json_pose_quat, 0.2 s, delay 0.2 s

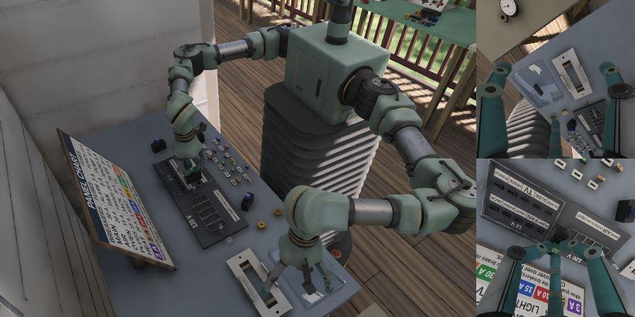R 521 -31 143, -5 -7 -100, -4 100 -7, 14, tips 0 -14 146, 13 8 146, -14 7 146. L 450 450 198, 0 0 -100, 100 7 0, 142, tips 0 82 147, 71 -41 147, -71 -41 147. Base. Camera 726 704 901, -33 -64 -69, -89 46 -1
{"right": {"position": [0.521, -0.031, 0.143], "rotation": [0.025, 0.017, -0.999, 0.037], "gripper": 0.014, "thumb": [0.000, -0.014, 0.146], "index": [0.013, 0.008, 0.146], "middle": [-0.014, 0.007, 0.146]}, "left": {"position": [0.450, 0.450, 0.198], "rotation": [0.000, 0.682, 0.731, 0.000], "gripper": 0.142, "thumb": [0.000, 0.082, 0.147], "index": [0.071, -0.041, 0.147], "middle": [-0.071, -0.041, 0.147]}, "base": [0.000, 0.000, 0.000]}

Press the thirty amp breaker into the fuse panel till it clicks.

{"right": {"position": [0.516, 0.106, 0.140], "rotation": [0.027, 0.033, -0.998, 0.050], "gripper": 0.000, "thumb": [0.000, -0.007, 0.142], "index": [0.002, 0.002, 0.141], "middle": [-0.001, 0.003, 0.140]}}
